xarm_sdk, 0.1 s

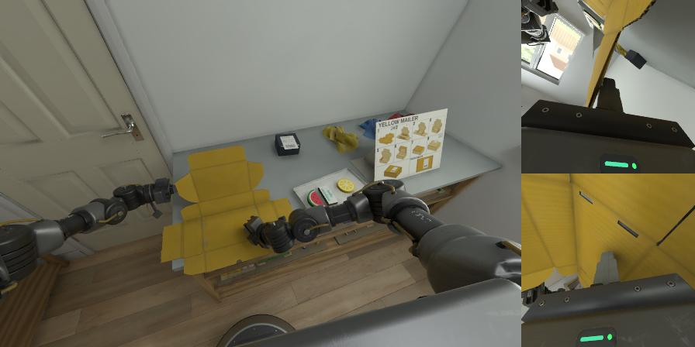R 476 -31 836, 56 42 -72, -54 -48 -69, 0. L 635 161 962, 17 -98 -11, 90 20 -39, 0. Base. Head -11 46. Camera 127 -15 1513, 68 -13 -72, -19 -98 0
right.set_servo_cartesian([475.6, -30.6, 835.6, -136.1, -2.7, -50.4])
right.set_gripper_position(0)
left.set_servo_cartesian([635.2, 160.9, 961.7, -106.1, 66.3, 175.2])
left.set_gripper_position(0)
base.move(0.0, 0.0, 0.0)
head.move(-11.2, 46.2)

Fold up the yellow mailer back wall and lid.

right.set_servo_cartesian([474.1, -32.0, 825.4, -137.3, -2.8, -50.0])
left.set_servo_cartesian([599.3, 151.5, 969.6, -102.6, 53.9, 176.4])
